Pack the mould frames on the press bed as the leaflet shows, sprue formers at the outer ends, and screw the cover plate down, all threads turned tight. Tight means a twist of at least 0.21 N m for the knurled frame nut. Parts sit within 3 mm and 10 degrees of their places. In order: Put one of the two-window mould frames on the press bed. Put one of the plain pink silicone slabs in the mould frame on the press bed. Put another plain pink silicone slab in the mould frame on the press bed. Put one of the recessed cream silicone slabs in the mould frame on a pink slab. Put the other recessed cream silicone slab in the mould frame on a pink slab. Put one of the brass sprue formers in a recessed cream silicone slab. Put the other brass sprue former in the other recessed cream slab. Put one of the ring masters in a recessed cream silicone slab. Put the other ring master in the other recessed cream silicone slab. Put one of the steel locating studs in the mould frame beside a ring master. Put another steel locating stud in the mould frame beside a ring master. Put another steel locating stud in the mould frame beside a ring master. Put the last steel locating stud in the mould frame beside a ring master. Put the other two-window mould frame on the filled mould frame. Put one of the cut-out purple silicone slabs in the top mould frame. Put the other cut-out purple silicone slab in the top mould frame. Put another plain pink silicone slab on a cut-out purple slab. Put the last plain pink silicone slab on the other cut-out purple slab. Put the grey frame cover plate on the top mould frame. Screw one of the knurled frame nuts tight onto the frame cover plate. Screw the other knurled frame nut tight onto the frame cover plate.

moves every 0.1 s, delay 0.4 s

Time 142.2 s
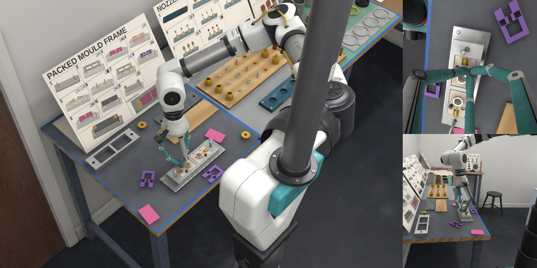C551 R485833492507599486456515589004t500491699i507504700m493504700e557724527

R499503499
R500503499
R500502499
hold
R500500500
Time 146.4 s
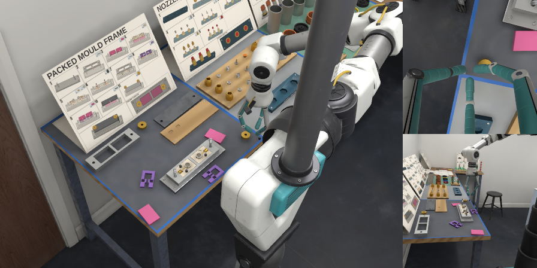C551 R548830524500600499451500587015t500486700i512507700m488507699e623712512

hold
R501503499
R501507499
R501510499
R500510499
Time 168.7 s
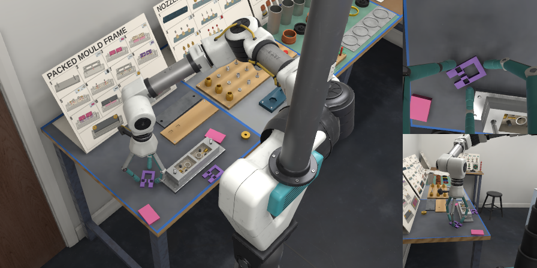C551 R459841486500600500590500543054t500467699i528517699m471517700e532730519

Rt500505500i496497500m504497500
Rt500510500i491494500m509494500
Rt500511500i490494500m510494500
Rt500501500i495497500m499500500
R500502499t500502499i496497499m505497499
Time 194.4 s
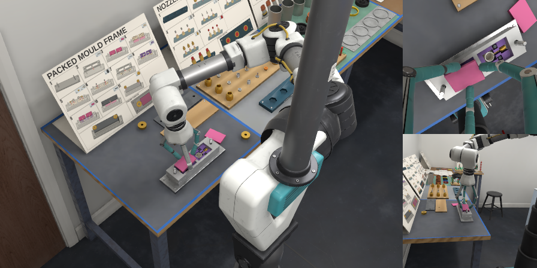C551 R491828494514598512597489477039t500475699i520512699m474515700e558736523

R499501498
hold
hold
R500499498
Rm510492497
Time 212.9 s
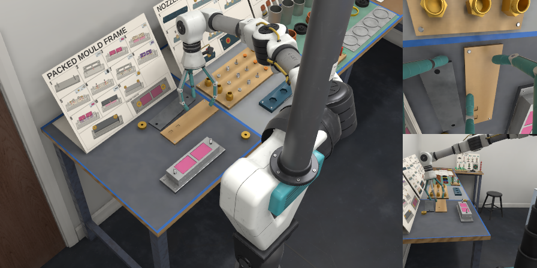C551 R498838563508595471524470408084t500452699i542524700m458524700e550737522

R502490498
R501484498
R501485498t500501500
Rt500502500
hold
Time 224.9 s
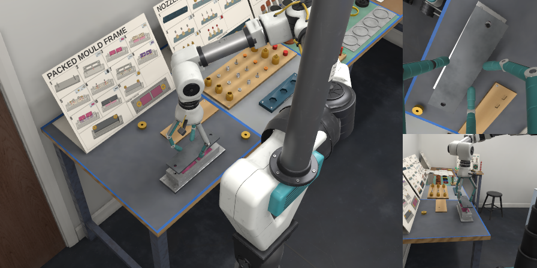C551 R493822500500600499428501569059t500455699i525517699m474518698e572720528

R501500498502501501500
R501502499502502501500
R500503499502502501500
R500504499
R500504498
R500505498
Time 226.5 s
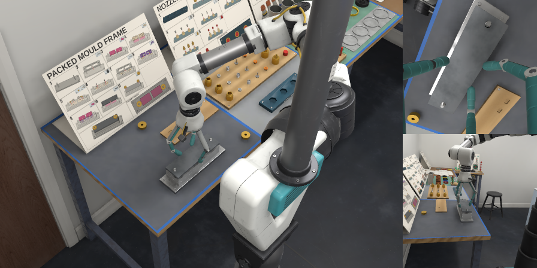C551 R493829500499600502429498571059t500454699i526517699m474518698e571723527

R501499497i499486498m502486498
hold
R502499498
R501499500
hold
R500501500
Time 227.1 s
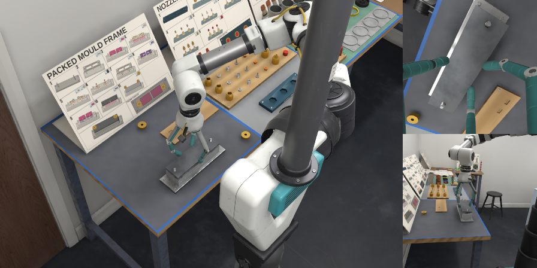C551 R493829500499600502429498571059t500454699i525517699m474518698e571723527

R500503499
hold
R500501498
hold
hold
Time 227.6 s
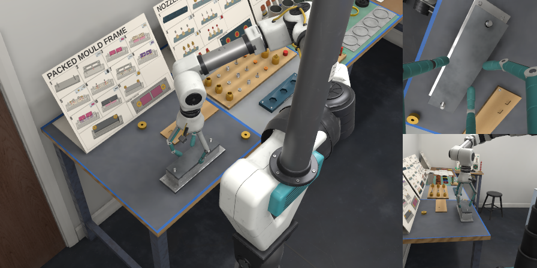C551 R493829500499600502429498571059t500454699i526517699m474518698e571723527

R500499499t500511499i499493499m501493499
Rt500499500i500500501m501500500
Ri501500500m499500500
Rt500499500i502501500m498501500
R500499498t500499500i503500499m497501500
Rt500498500i503501500m497501500
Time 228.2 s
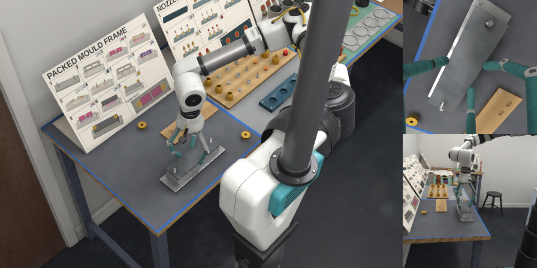C551 R493831500499600502429498571060t500453699i526517699m474518698e571724527

Rt500492500i513506500m487505500
Rt500493500i515507501m487505501
Rt500497500i511505501m489504501
Rt500502500
R500498499t500504500i501500500
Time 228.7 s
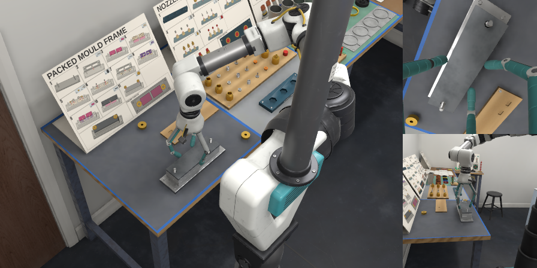C551 R493831500499600502429498571067t500450699i529519699m471520698e571724527

R500496499t500505500
R500493499t500504500
R500489498
R500489498
hold
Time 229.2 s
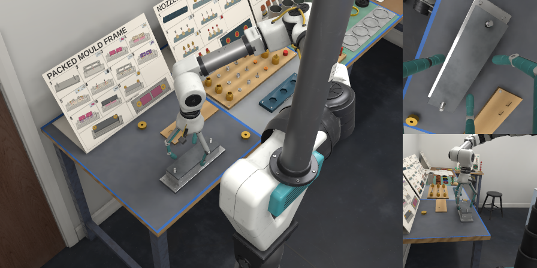C551 R493831500499600502429498571088t500447699i543525700m458525700e571724527

R500496499
hold
hold
R509489504500501500500t500506500i495497500m505497500
R520480511500503500500t500511500i490494500m509494500
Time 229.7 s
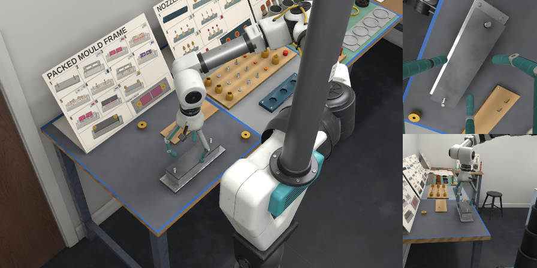C551 R493828500499600502429498571086t500450699i543525700m458525700e571723528

R538479521500506500500t500512500i490494500m510494500e549482498
R552485529500508500500t500512500i490494500m510494500
R561493535499509500500t500512500i489494500m510494500
R564497537499510499500t500506500i495497500m505497500
R565500537499510499500t500505499i494496498m507496498
R563504536499510499500t500502500i498499500m502499500
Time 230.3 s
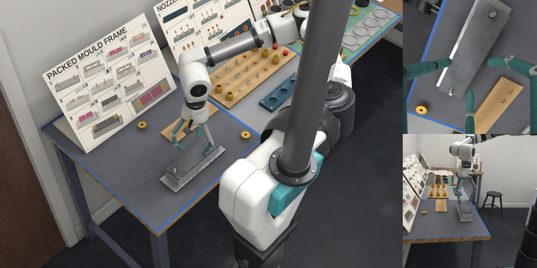C551 R499823504499600502432498573066t500461699i534520700m466520700e579719527

R557517532500509499500t500501500i498499500m502499500
R549529527500508499500t500505499i493496499m506496499
R533537517t500501500i499500500m501500500
R517535510500503500500t500505499i494497499m506497499
R506523503t500499501i502501501m498501501
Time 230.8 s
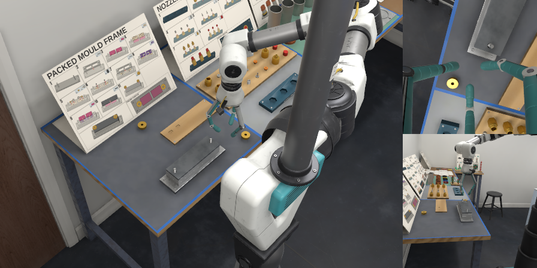C551 R526822520499600501443499582041t500473699i523513699m477513699e608714520

R501511500
hold
hold
hold
R500503499500499500500
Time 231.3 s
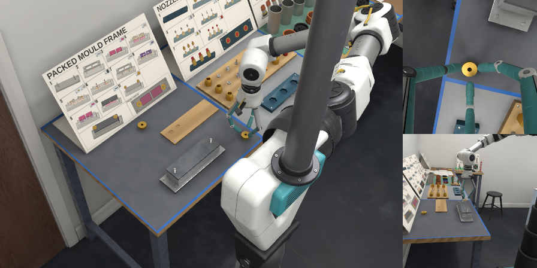C551 R540835528500600500449500586031t500477699i518511699m481511699e615716517

R500507499500498500500
R501510499e494500503
R500510499e494500503
R499508499e495502502
R500506498
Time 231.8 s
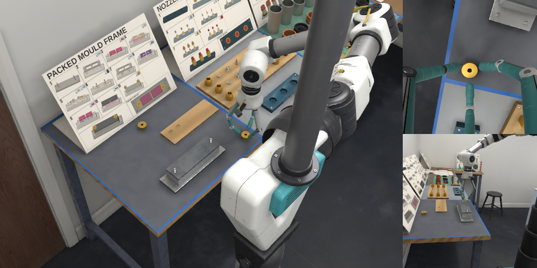C551 R540836528500600500449500586036t500475699i521512699m478512699e614716517

hold
hold
hold
Rt500503500i498499500m502499500
Rt500508500i493496500m507496500
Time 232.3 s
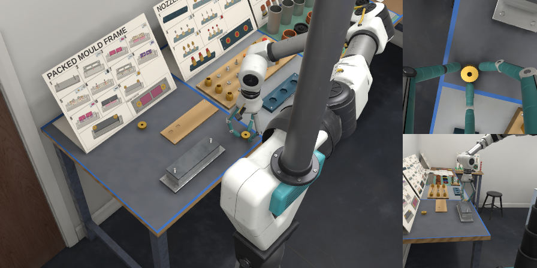C551 R540841528500600500448500585036t500475699i521512699m478512699e612717518

Rt500501500i499499500m501499500
Rt500505498i493496498m507496498
Rt500507498i491494497m509495497
Ri491495498m508495498
Rt500507498i491495497m509495497
R499497498t500507498
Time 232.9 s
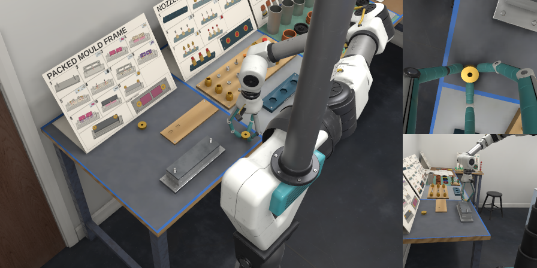C551 R540841528500600500448500585028t500480700i518510700m482510699e612717518

R499496498i490494497
R500493499m510494497
R500489499
R499478498500499500500t500507498i490494496
R496465496500496500500i489494496
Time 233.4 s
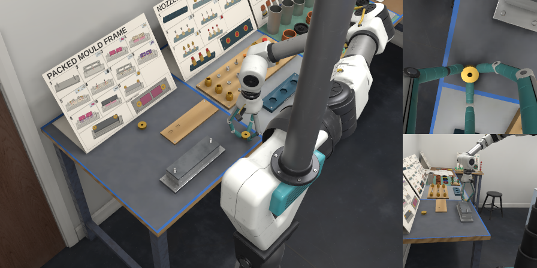C551 R540841528500600500448500585024t500482699i516510699m484510699e612717518

R487454492500487500500t500509498i488493496m512493496
R477450486500478499500t500509497i487492495m513492495
R463459479500472499500
R452473474500469499500
R446487471500469500500m513493496e454502520
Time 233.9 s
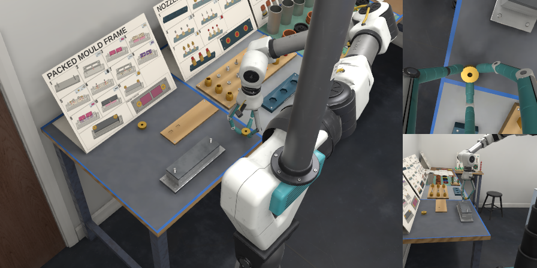C551 R539835528499600500447500585024t500481699i516509699m484510699e615715517

R445496470500470500500e449506519
R454503475500476500500e454506515
R465508480500483500500
R481508488500491500500
hold
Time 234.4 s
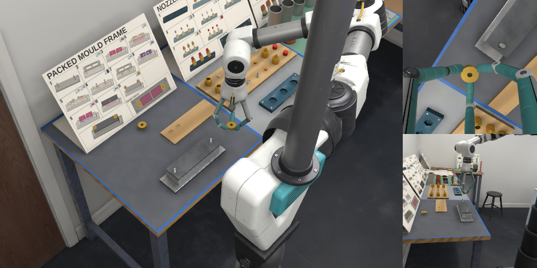C551 R524820520500600500418500558024t500482698i516509699m484509699e606714521

hold
R500499498
hold
hold
hold
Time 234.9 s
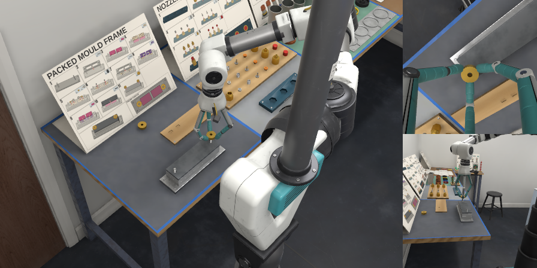C551 R510822513500600500407500537024t500482698i516509699m484510699e591716526

R499500498
R499502498i486493496
R500504499
R500505499
R500505499
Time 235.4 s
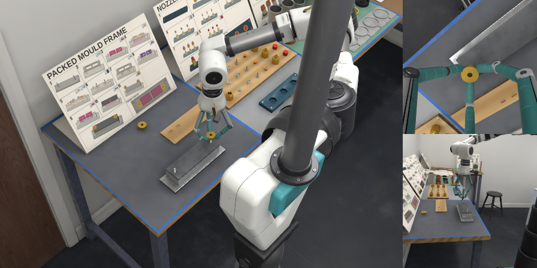C551 R510823513500600500407500537024t500482698i516509699m484509699e591716526

R500505498
R500505498
R500505499
R500503499500503500500
R500502499500521500500
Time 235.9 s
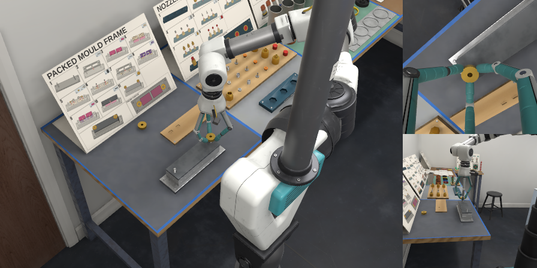C551 R510825513500600500407500537024t500482698i516510699m484510699e590717526

R499500499500542500500
R500500499500558500500
R500499499501564500500e503503499
R500500498501566500500
R499500498501566500500t500509498i486494495m512492496
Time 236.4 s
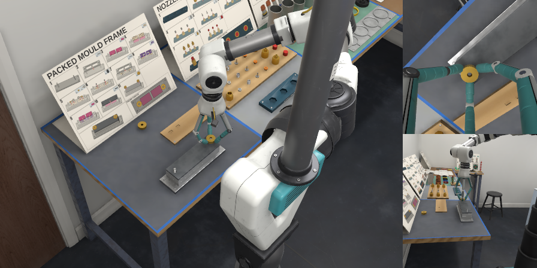C551 R510827513500600500412500548024t500481698i516509699m484509699e589718526

R499500498500566500500
R500499499500565501500
R500499499500565500500e504501499
R500500498500565500500
R499500498500566500500
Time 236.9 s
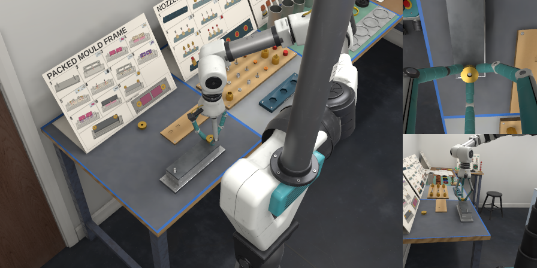C551 R510827513500600500488500599024t500481698i515509699m484509699e590720526

R500500498500566500500
R500499499500566500500
R500500499500565500500m513491495
R499500499501565500500e503503499
R500500498501565500500
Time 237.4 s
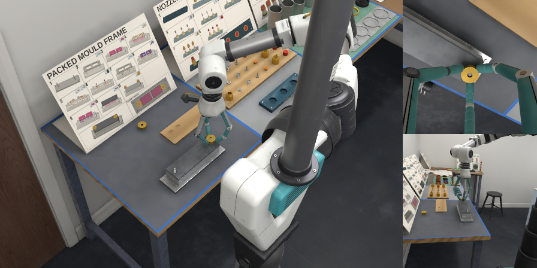C551 R510827513500600500575500566024t500482699i515510699m484510699e591722525

R499499498500566500500
R500499498500566500500
R500500499500566500500
R500500498500565500500e503501499
R499500499500565500500
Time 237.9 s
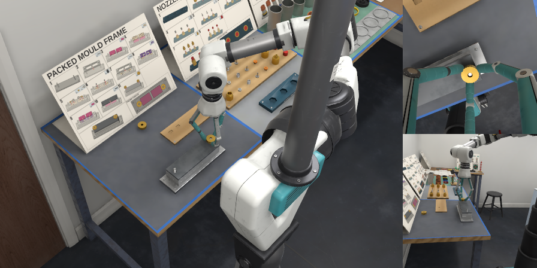C551 R510827513500600500599500484024t500482699i516510699m484510699e592724525

R499499499500565500500
R499500499500566500500
R500500498501566500500
R500500498501566500500
R500499498500565500500
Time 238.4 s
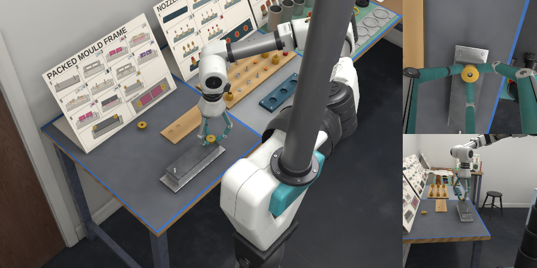C551 R510827513500600500533500406024t500482699i516509699m484509699e592725524

R499499499500565500500e503501499
R499500499500562500500
R499500499500544500500
R500500498500523500500
R500499499
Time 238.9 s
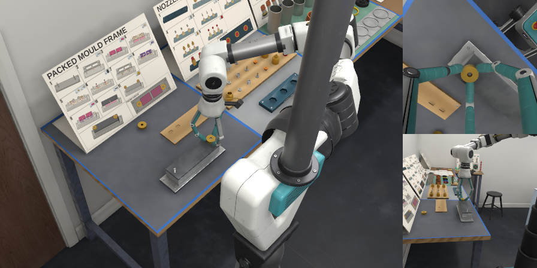C551 R510827513500600500440500420024t500481699i516509699m484509699e593728523

hold
hold
R500499499500499500500t500505499i493497498m506496498
R499499498500498500500t500499500i499500500m500500501
R495499496500499500500i501500500m499500500
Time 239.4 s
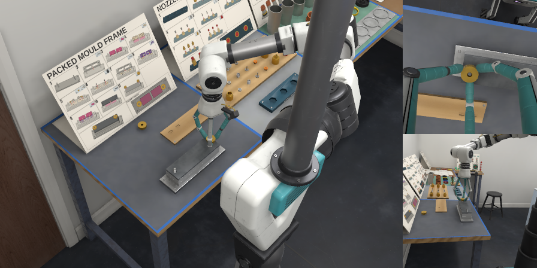C551 R510827513500600500410500457024t500481699i516509699m484509699e593728523

R492499494t500499500i501501500m499501500
R492500489500498500500t500499500i502501500m498501500
R494499484500494500500t500500499i503502500m497502500
R494499480500491501500t500499499i505503500m495503500
R493499480500489501500i505503500m495503500
R489499483500489501500
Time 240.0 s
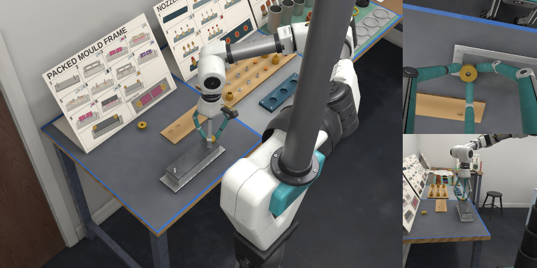C551 R509827512500600500410500456028t500477700i517509699m483509699e592728523

R485499487500489500500t500507499
R482499494500489500500t500509498
R481498502500489501500t500510498
R483498511501488501500t500509498
R487497519501487502500t500505499
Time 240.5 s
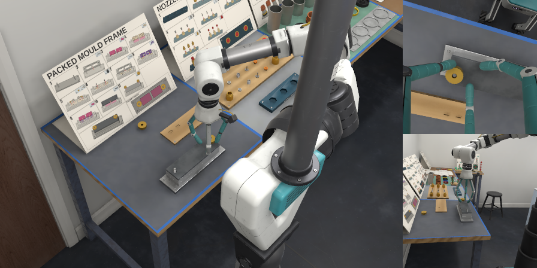C551 R507828506500600500416500446045t500466700i523513699m477513699e589730524

R499500516500488500500t500498501
R507499513500488501500t500496502
R513499510501489500500t500493502
R517499507501489500500t500490502
R519500501500489499500t500489502
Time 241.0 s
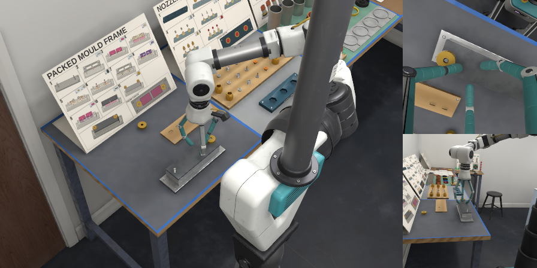C551 R500828506500600500425500434037t500479697i524513699m476513699e584731524

R520500495500489499500t500490502
R519500488500490499500t500494501
R515499484500490500500
R509499483500490500500t500501500
R504499482500489500500t500503500
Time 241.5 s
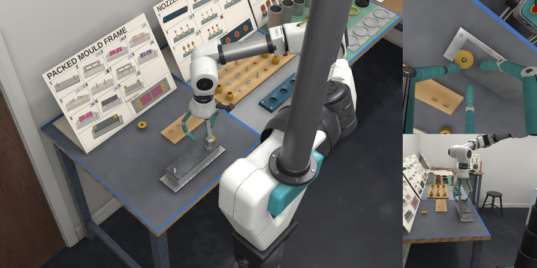C551 R504827512499600500437500422040t500474699i524513699m476513699e589729524

R498499482500489500500t500504500
R493499483500489500500t500506499e492500502
R487498487500489500500t500509498
R482498492500489500500t500511498
R479498501500488501500t500511498
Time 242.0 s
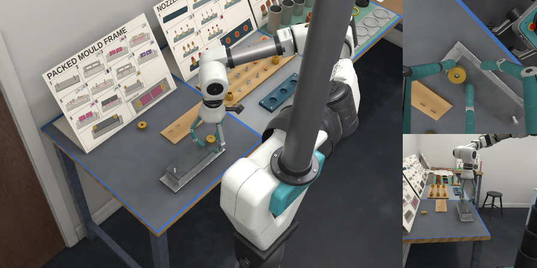C551 R510828506500600500450500413046t500466701i524513699m476513699e593728523

R477497509500488502500t500507499
R487498515501488501500
R497499515501488500500t500495501
R506499515500489500500t500494501
R511499513500489500500t500493501
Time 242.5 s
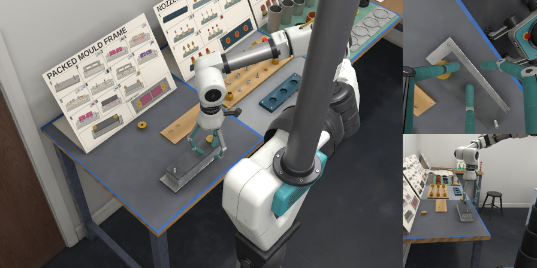C551 R507828501500600500464500407037t500478698i524513699m476513699e587729524

R516499511500490500500t500492502
R520499506500490500500t500491502
R522500500500490499500t500494501
R520500494500490500500
R515499489500489500500
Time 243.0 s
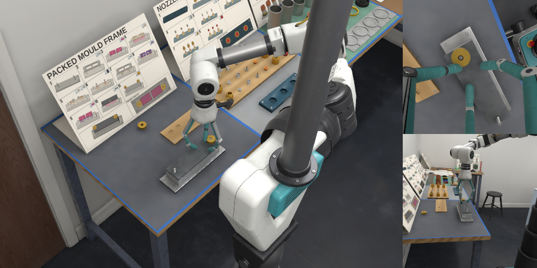C551 R504828507500600500481500402037t500478698i524513699m476513699e587728524

R511499486500489500500t500503499
R506499483500489500500t500504499
R501499482500490500500t500507499
R494499482500489500500t500509499
R488498484500489500500t500511499
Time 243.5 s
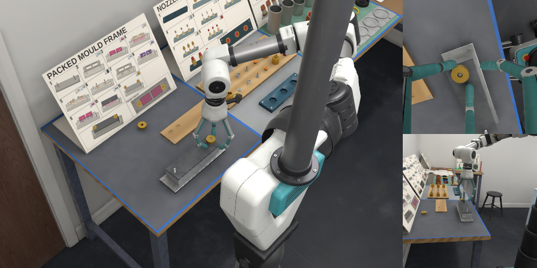C551 R512828508500600500496500400045t500467700i524513699m476513699e595726523

R481498489500488501500t500512498
R475497495500487501500t500510498
R475497505500487501500
R486499511500488500500t500496501
R496499516500489501500t500495501e503492501
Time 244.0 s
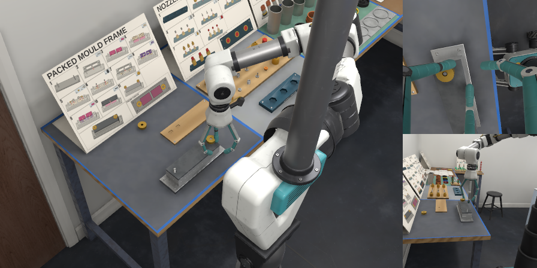C551 R515828503501600500511500401045t500467700i524513699m476513699e595727523

R503499516500489501500t500495501e508492500
R509499516500489500500t500494502
R514500514500489500500t500493502
R517499509500490500500t500495501
R519500504501490500500
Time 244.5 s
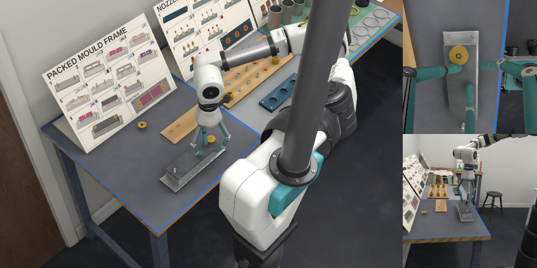C551 R507828504500600500528500404037t500478698i524513699m476513699e589727524

R518499498501490500500
R516499493500489500500t500503499
R513498488500489500500t500504499
R509499485500489499500t500506499
R503499482500489499500t500509499
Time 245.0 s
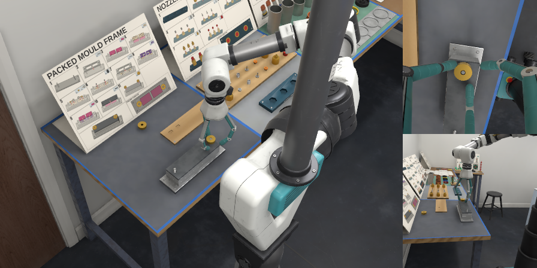C551 R512828510499600500543500410044t500468700i524513699m476513699e595724524

R496499481500489500500t500510498
R487498482499488500500t500510498
R480498484499487501500t500507499
R477497494500487500500
R482499504500488500500t500495501
